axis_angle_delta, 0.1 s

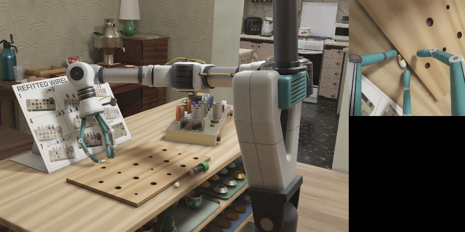R 621 -72 27, -41 4 -91, -37 90 21, 49, tips 0 -31 200, 26 15 200, -27 16 200. Base. Camera -258 897 548, 51 -81 -28, -84 -54 3

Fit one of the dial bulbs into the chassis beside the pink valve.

position: -0.3 0.1 -1.2; rotation: 0.61 -0.75 -0.26 0.1; gripper: 4.9; thumb: 0.0 0.0 0.0; index: 0.0 0.0 0.0; middle: 0.0 0.0 0.0
base: 0.0 0.0 0.0
